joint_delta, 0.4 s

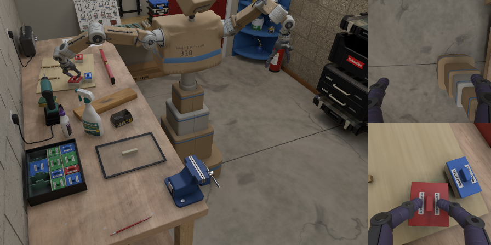R joints 8 110 -115 59 -19 60 2, -186 -727 948, -41 22 -88, 47 88 0, 22, tips 0 -20 146, 0 19 147. L joints 142 20 -145 67 -83 55 -153, 440 356 1147, 0 0 -100, 0 -100 0, 126, tips 0 75 146, 0 -74 147. Torso joints 501. Base. Camera 1656 -770 1965, -71 32 -63, 39 92 2

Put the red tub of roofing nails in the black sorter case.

R510489494495501493505501t500500500i500500500
